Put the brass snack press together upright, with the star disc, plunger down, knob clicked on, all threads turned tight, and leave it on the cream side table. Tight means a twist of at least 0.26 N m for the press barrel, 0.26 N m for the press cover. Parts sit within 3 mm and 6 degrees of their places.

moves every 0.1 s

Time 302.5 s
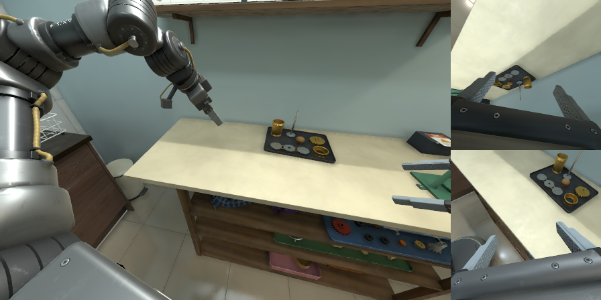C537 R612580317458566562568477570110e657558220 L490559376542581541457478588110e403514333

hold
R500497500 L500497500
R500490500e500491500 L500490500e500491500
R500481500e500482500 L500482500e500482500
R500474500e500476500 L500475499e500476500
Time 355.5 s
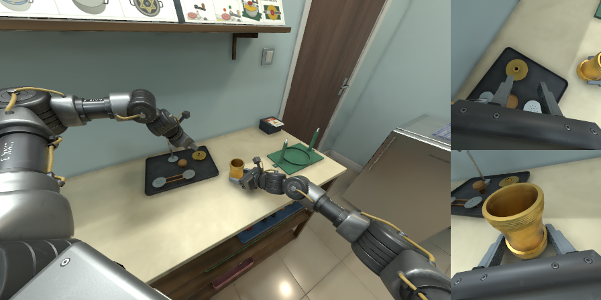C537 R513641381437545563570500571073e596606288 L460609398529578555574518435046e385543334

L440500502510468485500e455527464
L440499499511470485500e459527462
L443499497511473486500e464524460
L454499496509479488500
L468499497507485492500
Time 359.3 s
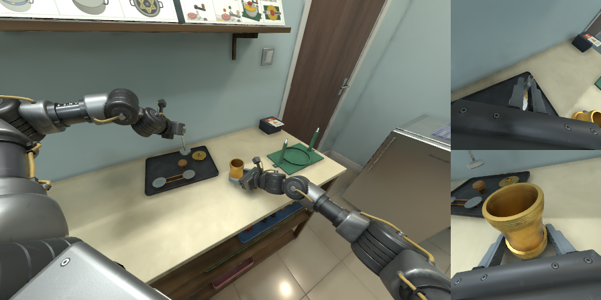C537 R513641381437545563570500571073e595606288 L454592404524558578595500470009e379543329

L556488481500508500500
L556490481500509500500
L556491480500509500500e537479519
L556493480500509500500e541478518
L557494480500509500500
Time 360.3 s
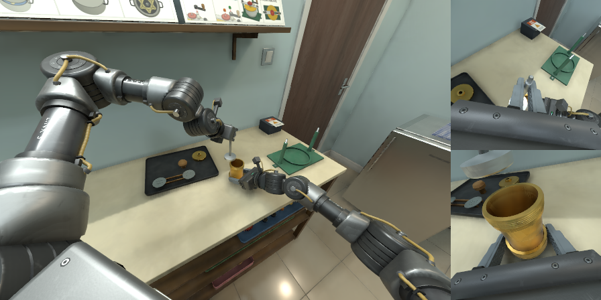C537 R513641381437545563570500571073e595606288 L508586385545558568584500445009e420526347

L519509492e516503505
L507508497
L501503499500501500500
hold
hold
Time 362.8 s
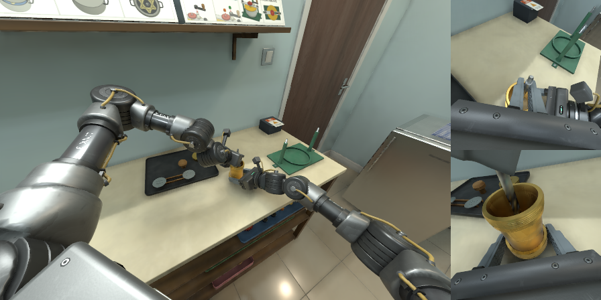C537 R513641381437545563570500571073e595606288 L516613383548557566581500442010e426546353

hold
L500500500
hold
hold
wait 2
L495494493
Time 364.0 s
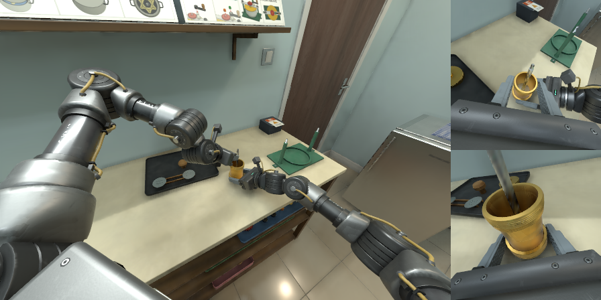C537 R513641381437545563570500571073e595606288 L506603374545561565581502442053e421534350

L469500528489497515540
L471506536488497515529
L472510537487497515500
L470511535486497515500
L469513533485497513500
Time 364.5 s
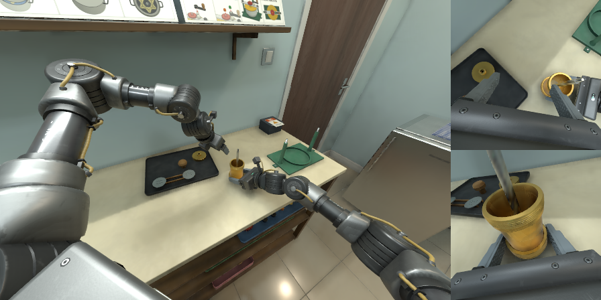C537 R513641381437545563570500571073e596606287 L491606390523583551582511444096e417530347

L468515532485496512500
L468518530484495511500e517502505
L469520527484495510500
L470524526483494508500
L471528526483494506500
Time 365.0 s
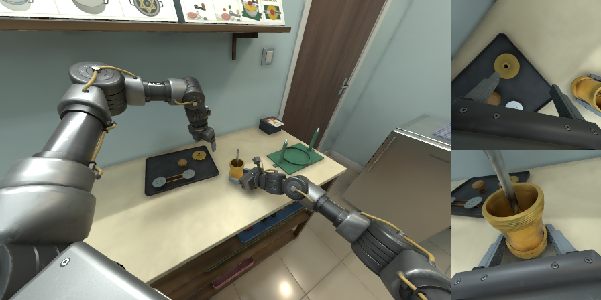C537 R513641381437545563570500571073e595606288 L474616405504597526584511447096e426533350

L473532525483493504500
L477534524484492502500
L483529520488493500500e546529508
L490520515492495499500e541525504
L495508508e523517502
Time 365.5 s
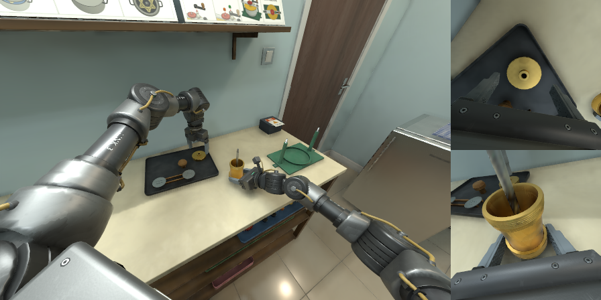C537 R513641381437545563570500571073e595606287 L464631415500600501589500455096e447547355

hold
hold
hold
L500510500
L499519499
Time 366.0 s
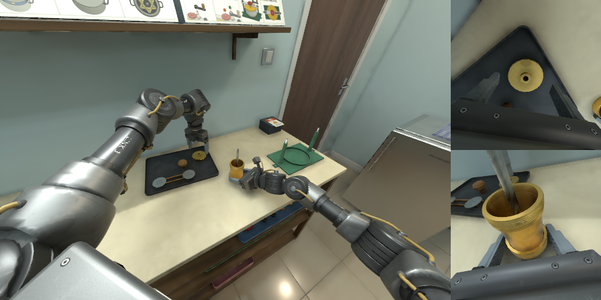C537 R513641381437545563570500571073e595606288 L464632416500600500590500456096e449550355

L499524499
L500521500
L500514500
hold
hold
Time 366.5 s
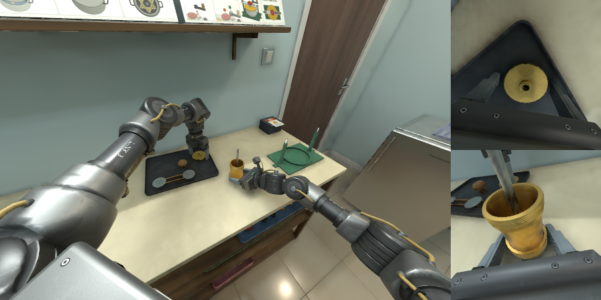C537 R513641381437545563570500571073e595606288 L464641416500600500590500456096e449555356

L500499500500500500471
hold
L500500500
hold
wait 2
L500490499
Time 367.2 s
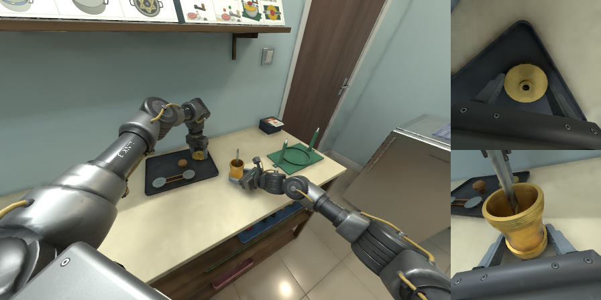C537 R513641381437545563570500571073e595606288 L464641416500600500590500456077e449555356

L503479498500498500500
L511464495500495500500
L521455490499492499500
L529452485499490499500
L532454483499487499500
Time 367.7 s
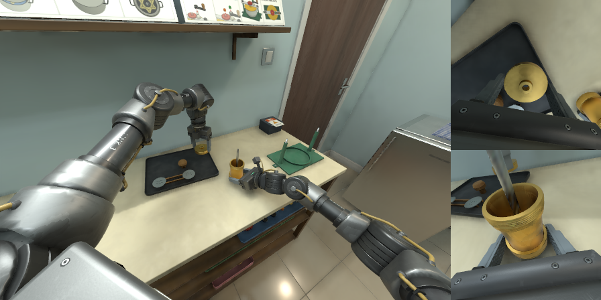C537 R513641381437545563570500571073e595606288 L471624412501600500594499465078e449544354

L534455481499486499500e510468492
L534456479498485499500e513464489
L535458477498485500500e514463486
L536461475499484500500e516467487
L538465473499483500500e515470486
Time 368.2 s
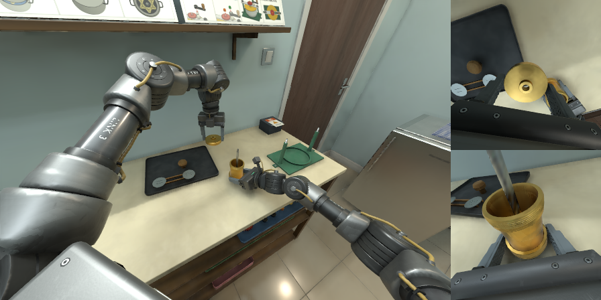C537 R513641381436545563570500571073e595606288 L488603402502600498600498491078e455527349

L539471471499482501500e516474485
L539479468500481501500e515477487
L538487467500480501500e513484489
L535495468500481501500e512489491
L531500470500482501500e511493494
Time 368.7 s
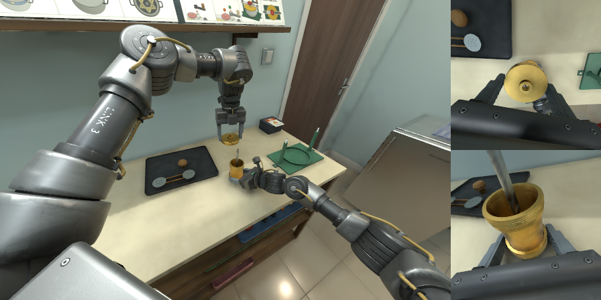C537 R513640381436545563570500571073e595606288 L507594386501600499597500524077e462517343

L522507478501488501500e507500499
L512511488501493500500e503504502
L504509495500497500500
hold
hold
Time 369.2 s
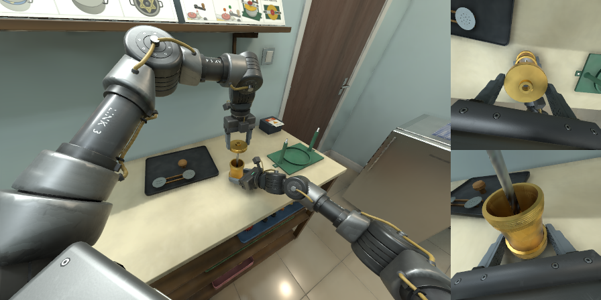C537 R513641381437545563570500571073e596606287 L514597380500600500593500536077e464517342

hold
L500504501
L500510502499500500500
L500513501
L500513500
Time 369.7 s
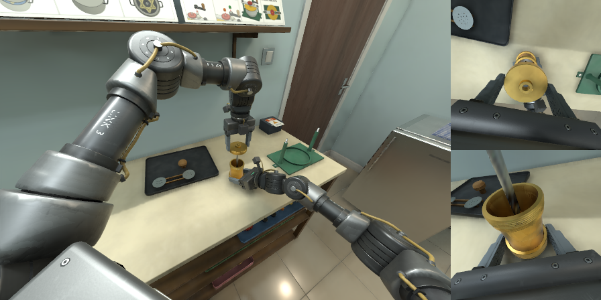C537 R513641381437545563570500571073e595606287 L514601380500600499593501536077e465520344

L500512499
L500510499
L500506500
hold
hold
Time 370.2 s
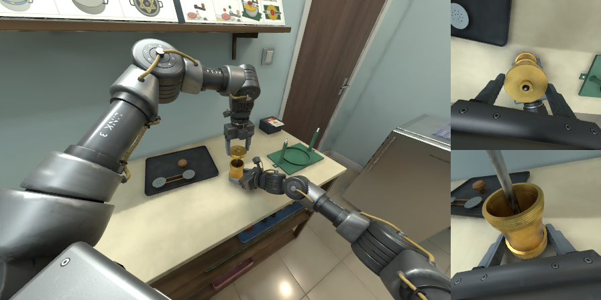C537 R513641381437545563570500571073e595606288 L514605380500600499593500535077e464522345

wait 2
L500500499
L500501499
L500502499
L500503500
L500504500
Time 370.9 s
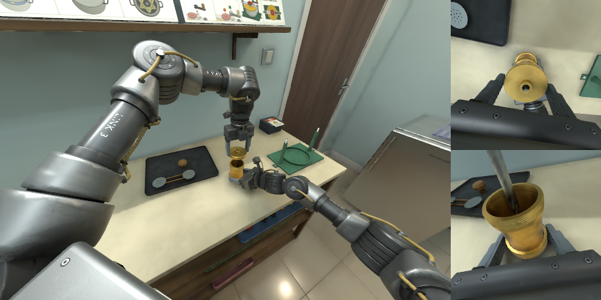C537 R513641381437545563570500571073e595606288 L514607380500600499594501535077e464523345

L500503500
hold
hold
hold
L500508500
L500517500
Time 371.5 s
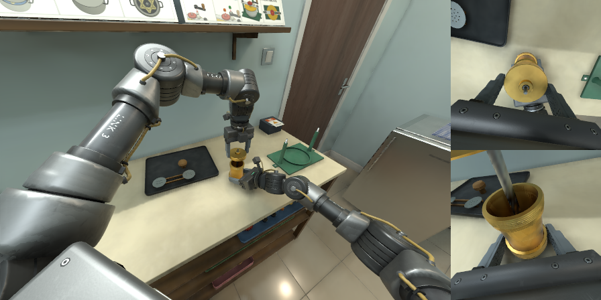C537 R513641381437545563570500571073e595606288 L514610380500600499593501536077e464524346

L500524500
L500524500500500499500
L500518499
L500511499
L500508499
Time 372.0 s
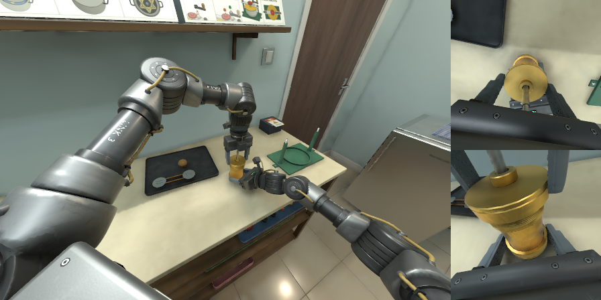C537 R513641381437545563570500571073e596606288 L514619380501600499593500536078e463531349

L500507500
L500504500
hold
hold
L500501501500511500500
L500501501500525500500
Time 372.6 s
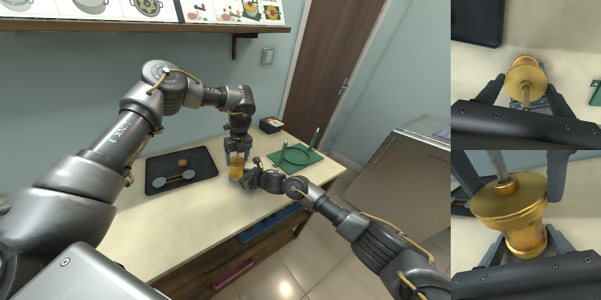C537 R513641381437545563570500571073e595606288 L514620380501600499595500531077e463532349

L500501501501539500500
L501501501501548499500e503496498
L501501501501553499500e501500500
L502501500501554499500
L502501500500555498500e500499500
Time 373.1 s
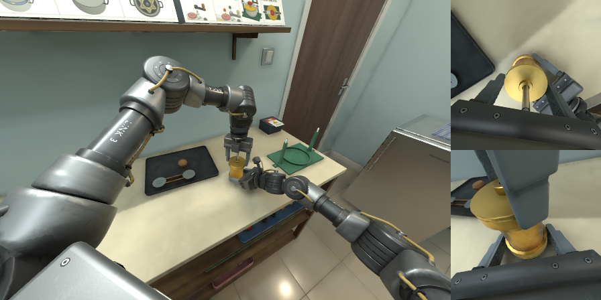C537 R513641381437545563570500571073e595606288 L514620380500600499589500454077e465530348

L502501500500555498500e499501501
L502501499500555498500e498503502
L502501499500555498500e498503502
L502501499499555498500
L502501498499554499500e499500500
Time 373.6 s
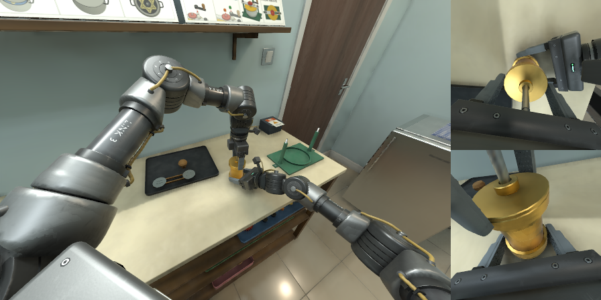C537 R513641381437545563570500571073e596606288 L514621380500600500514500401078e465530348

L502501498499555499500e499500500
L502501497499555499500e498502501
L502501497499555499500
L501501497499552499500
L501501497499545499500
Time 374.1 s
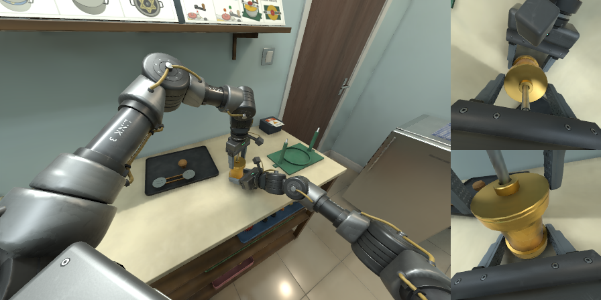C537 R513641381437545563570500571073e596606287 L514621380500600500429500430077e465528347

L501502497499535499510
L501502497499521499508
hold
hold
L500499500500498500500
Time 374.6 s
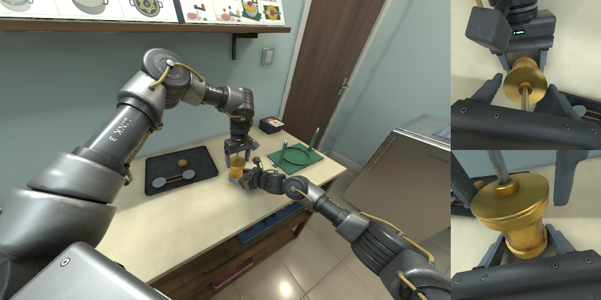C537 R513641381437545563570500571073e595606288 L514621379500600499410500456085e465527347

L500499500500488500500
L500500500500474500500
L500500500500459501500
L499500500500447501500
L500500500500442501500
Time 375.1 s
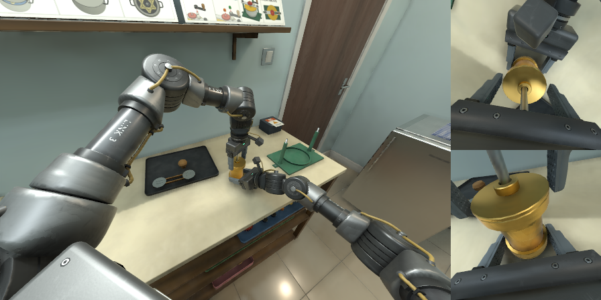C537 R513641381437545563570500571073e595606288 L514621379500600499444499417085e464530348

L500500500500441501500
L500500500499441501500
L500500500500441501500
L499500500500441501500e498505502
L500500500500441501500e499498499
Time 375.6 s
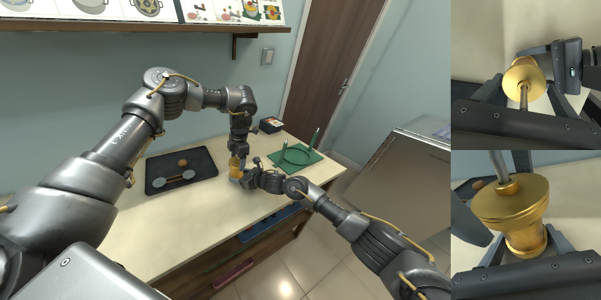C537 R513641381437545563570500571073e595606287 L514621379500600499542499409085e462535350

L500500500500441501500e500498499
L501500500500441501500e500498499
L500500500500441501500e499500500
L500500500500440500500e499499500
L500500500500441500500e499500500
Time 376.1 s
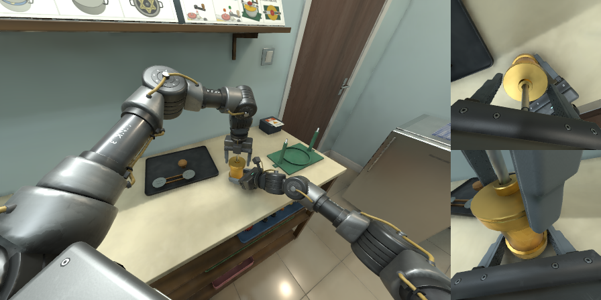C537 R513641381437545563570500571073e595606288 L514621379500600499599500490085e462535350

L500500500499441501500e500501500
L499500500499441501500e501500500
L500500500499441501500
L500500500500441501500e500500500
L500500500500440501500e500500500
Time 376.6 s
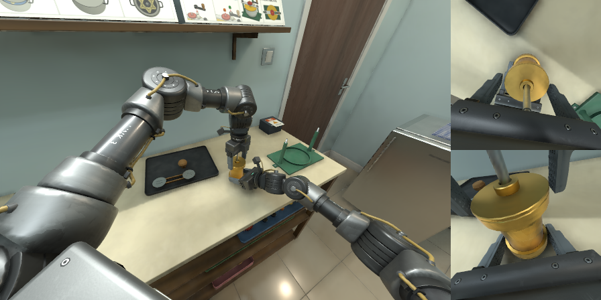C537 R513641381437545563570500571073e595606288 L514621379500600499560501580085e462535350

L500499500500441501500e500497499
L500500500499441501500e500498499
L500500500499441501500
L500500500500441501500e499500500
L499500500500441501500e499499500
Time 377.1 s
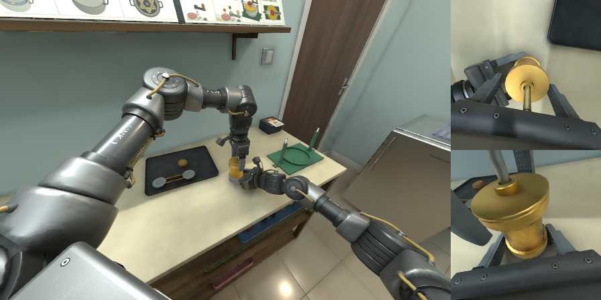C537 R513641381437545563570500571073e595606288 L514621379500600499462501592085e462535350

L499499500500443501500e499497499
L500500500500451500500
L500500500500463500500
L500500500500478500500
L500500500
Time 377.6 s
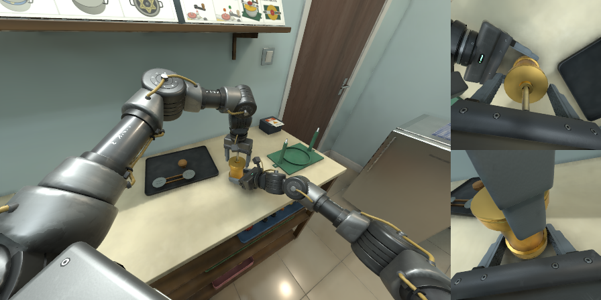C537 R513641381437545563570500571073e596606288 L514621379500600499409501542085e462537351

hold
L500500500500500500482
hold
hold
hold
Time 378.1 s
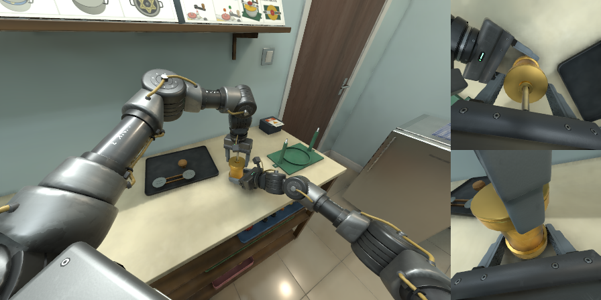C537 R513641381437545563570500571073e596606288 L514621380500600499409501541078e462537351

hold
hold
L500500500500513500500
L500500500500527500500e502492497
L500500500500542499500
L501500500500552499500
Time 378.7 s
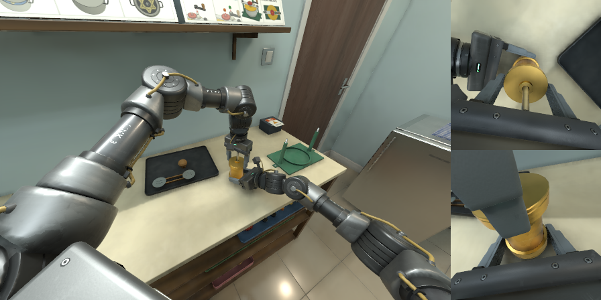C537 R513641381437545563570500571073e595606288 L514621380500600499427501568078e462534350

L501500499500558499500
L501500499500559499500
L501500499500559499500
L501500499500558499500e501497499
L501500499500559499500
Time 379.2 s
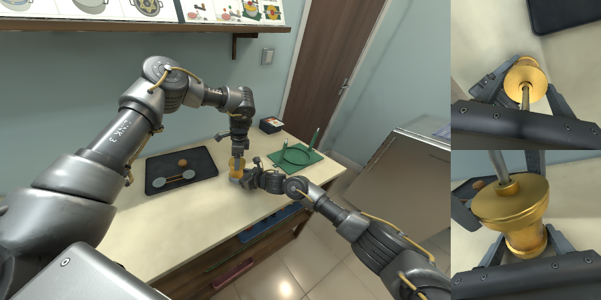C537 R513641381437545563570500571073e596606288 L514621380500600499519501598078e464530348

L501500499500559499500e499500500
L501500498500559499500
L501500498500558499500e499501501
L501500498500559499500e498503502
L501500498500559499500
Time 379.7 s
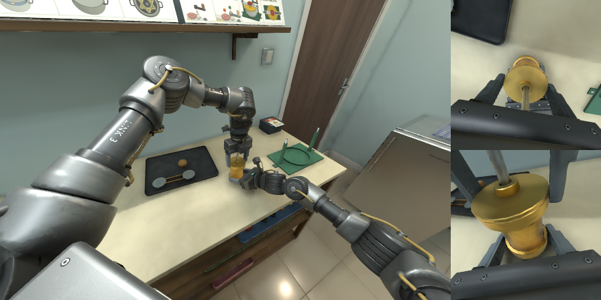C537 R513641381437545563570500571073e595607287 L514622380500600500594501535078e464530348

L500500498499559498500e498500500
L500500498499559498500e496502501
L500500498499559498500e496503502
L500500498500559498500e496501502
L500500498500559498500e496501502
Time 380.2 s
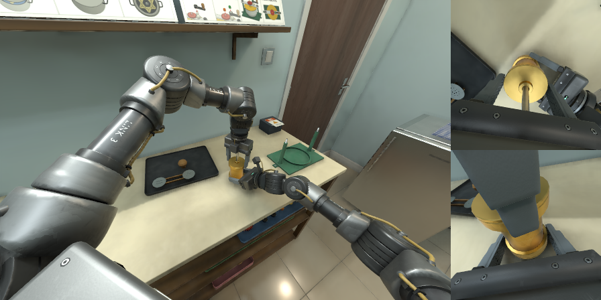C537 R513641381437545563570500571073e595606287 L514621380499600500578501438078e465530348

L500500498499558498500
L499500498498558499500e498502501
L499500498498559499500e497504502
L499500499498559499500
L499500499499558499500e499501501
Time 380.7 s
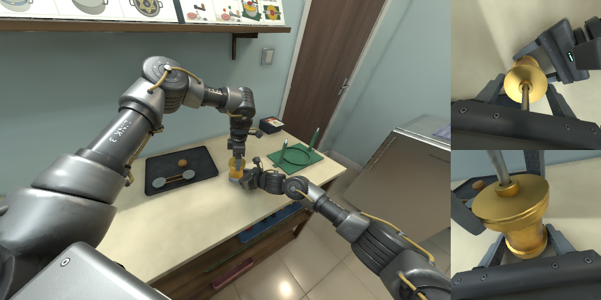C537 R513641381437545563570500571073e595606288 L514622380500600500487500401078e464530348

L499500499499558499500
L499500499499557500500
L499500499499549500500
L499500500500537500510
L499500500500521500507
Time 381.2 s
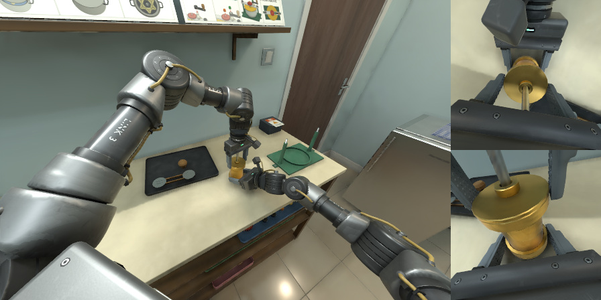C537 R513641381437545563570500571073e595606288 L514622380501600499415500447078e465527347

hold
hold
L500499500500498500500
L501500500500488501500
L500500500500476501500
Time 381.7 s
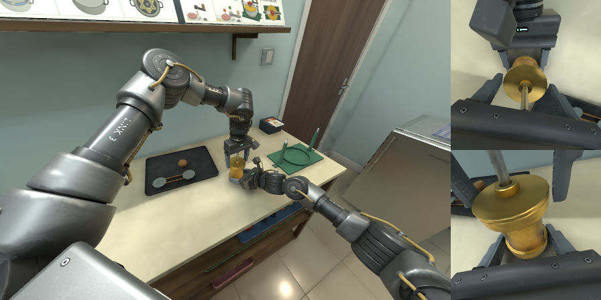C537 R513641381437545563570500571073e595606288 L514622380501600499415500448085e465527347

L500500500500461500500
L500500500500451500500
L500500500499446501500
L500500500499445501500
L500500499500445501500
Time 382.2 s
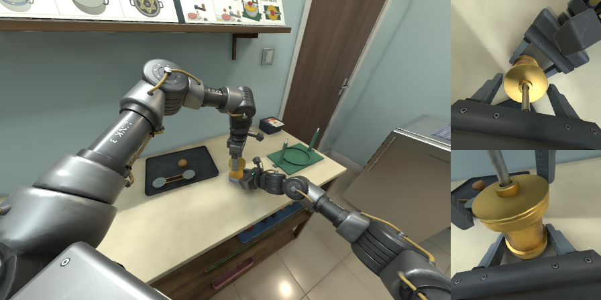C537 R513641381437545563570500571073e595606288 L514622379500600499480499402085e463532349

L500500500500444501500
L500500500500445501500e498506502
L500500500500445500500
L500500500500445501500e499500500
L500501500499444501500e501499499
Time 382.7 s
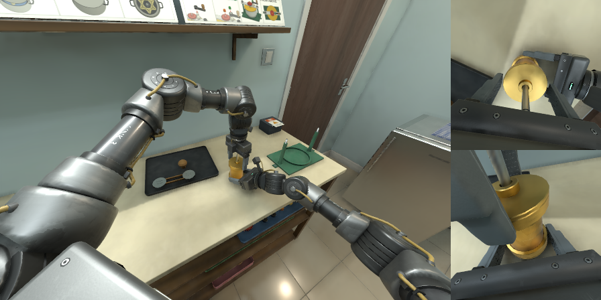C537 R513641381437545563570500571073e595606288 L514622380500600499570499428085e462536351

L500500500499445501500e502496498
L501500500500445501500
L500500500500445501500e499501500
L500500500500445501500e499500500
L500500500500445501500e499497499
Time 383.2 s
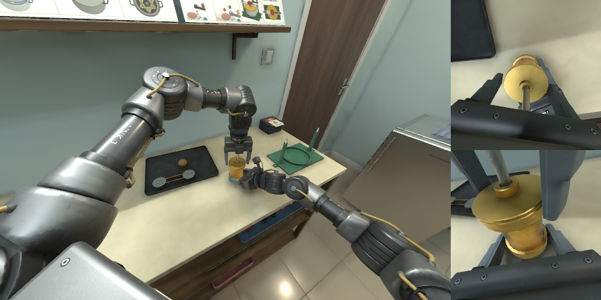C537 R513641381437545563570500571073e596606288 L514621380500600499599500516085e462535350

L500500499500444501500e500499500
L500500500500445501500e499501500
L500500500499445500500e499500500
L500500500499445500500e499500500
L500500500500445501500e500500500
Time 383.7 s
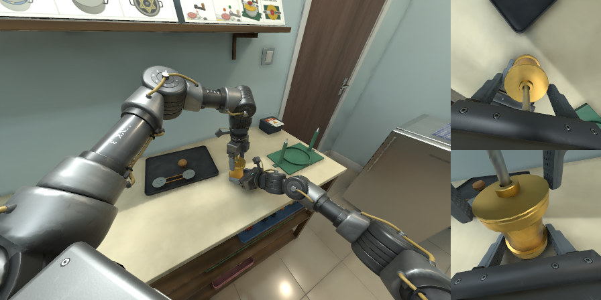C537 R513641381437545563570500571073e596606288 L514621380501600499543501590085e462535350

L500500500500444501500e500502501
L500500500500444501500e500500500
L500500500499445501500e500498499
L500500500499445501500e500499499
L500500500500445501500e499500500
